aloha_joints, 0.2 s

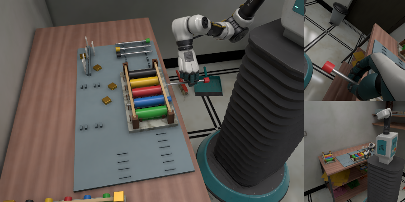R joints -1 20 125 55 -99 -45, 343 -186 896, -4 1 -100, 34 94 0, 4, tips 15 37 124, 24 56 125, 6 56 125, -10 43 56, -22 42 51. Torso joints 408. Base. Camera 873 416 1621, -34 -59 -73, -86 50 -1
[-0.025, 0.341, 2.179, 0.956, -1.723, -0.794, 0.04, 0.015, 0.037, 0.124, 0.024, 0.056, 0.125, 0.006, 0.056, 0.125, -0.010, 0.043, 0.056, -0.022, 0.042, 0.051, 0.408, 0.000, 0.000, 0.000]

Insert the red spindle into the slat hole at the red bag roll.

[-0.047, 0.309, 2.132, 0.919, -1.695, -0.855, 0.00, 0.017, 0.053, 0.118, 0.023, 0.049, 0.122, 0.006, 0.049, 0.121, -0.010, 0.043, 0.056, -0.022, 0.042, 0.051, 0.408, 0.000, 0.000, 0.000]
